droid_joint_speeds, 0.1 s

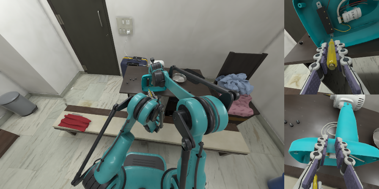R joints -15 29 113 -12 45 -164, 769 -21 213, 72 4 -69, 7 -100 1, 17. L joints -35 51 164 -76 52 71, 654 -14 70, 94 28 -19, 25 -95 -18, 14. Torso joints 14. Camera 50 6 766, 64 6 -77, 9 -100 0

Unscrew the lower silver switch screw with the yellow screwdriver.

[0.00, 0.00, 0.00, 0.00, 0.00, 0.00, 0.85, -0.01, 0.04, 0.03, -0.09, 0.01, 2.15, 1.00, 0.000]
